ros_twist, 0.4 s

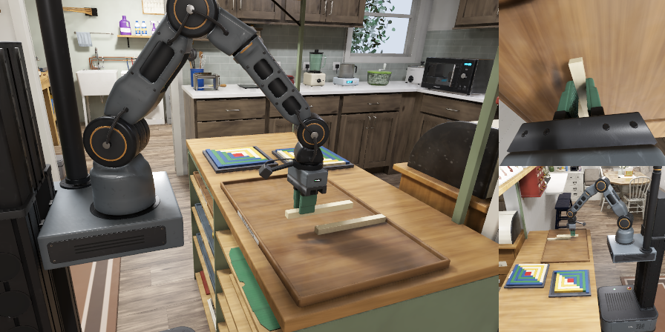R 477 -152 74, 0 -1 -100, 1 100 -1, 17. Base. Camera 103 -757 435, 33 88 -35, 94 -35 2

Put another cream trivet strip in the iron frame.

twist: {linear: {x: -0.008, y: 0.244, z: 0.001}, angular: {x: 0.00, y: 0.00, z: 0.00}}
gripper: {position: 0.000}
cmd_vel: {linear: {x: 0.000, y: 0.000}, angular: {z: 0.000}}
